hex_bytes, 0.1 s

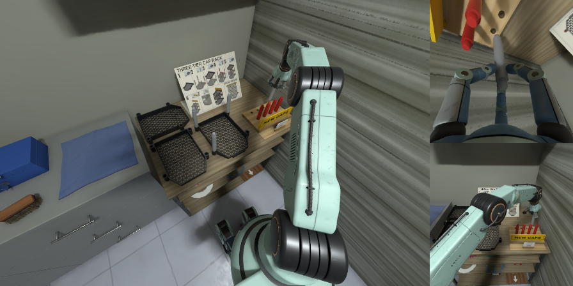R 362 501 773, 11 90 42, -52 -31 80, 19, tips 0 -18 146, 15 9 147, -15 8 146. Base. Camera 691, 0 82 57, 100 0 0

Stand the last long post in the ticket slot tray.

8E6816745800800800F8C800800800800800800800800800800800800
